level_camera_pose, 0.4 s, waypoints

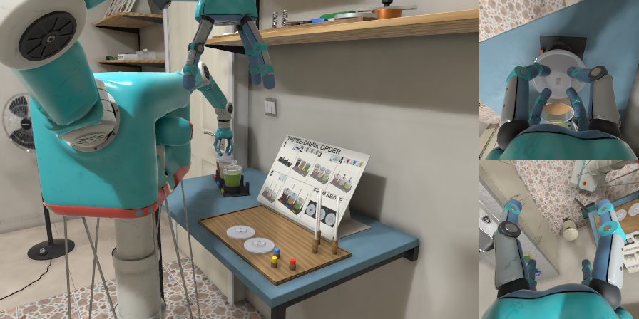R -19 22 531, 0 100 0, 62 0 78, 126, tips 0 -73 123, 72 0 123, 0 72 123, -72 0 123. L -73 418 1715, 0 100 1, 50 -1 87, 39, tips 0 25 122, 27 0 122, 0 -27 122, -26 0 122. Base. Camera 549, 0 25 97, 100 0 0
R495505383500600500562500578126t500500500i500500500m500500500r500500500 L482604679500600501550499587039t500500500i500500500m500500500r500500500 B500500500

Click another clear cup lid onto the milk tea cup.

L483596674500600501550500586050t500507501i505500501m500495501r493500501
